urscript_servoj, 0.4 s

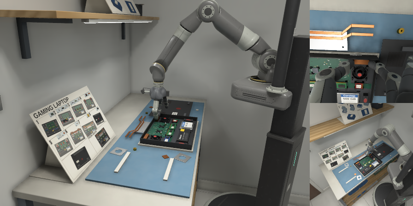R joints -39 48 -11 100 5 39 71, 535 286 55, 0 0 -100, 49 -87 0, 39, tips 0 -32 176, 30 124 157, 0 30 178, -30 124 157. Torso joints 873. Base. Camera -390 1315 593, 64 -70 -32, -73 -68 2
servoj([-0.6891, 0.8330, -0.1897, 1.7530, 0.0866, 0.6730, 1.2326])
rq_move(189)
set_thumb([0.000, -0.032, 0.176])
set_index([0.030, 0.124, 0.157])
set_middle([0.000, 0.030, 0.178])
set_ring([-0.030, 0.124, 0.157])
set_torso([0.873])
set_base([0.000, 0.000, 0.0000])

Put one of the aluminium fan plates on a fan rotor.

servoj([-0.6958, 0.8022, -0.1986, 1.7613, 0.0739, 0.7004, 1.2289])
rq_move(188)
set_thumb([0.000, -0.033, 0.176])
set_middle([0.000, 0.031, 0.178])
set_base([0.000, 0.000, -0.0001])
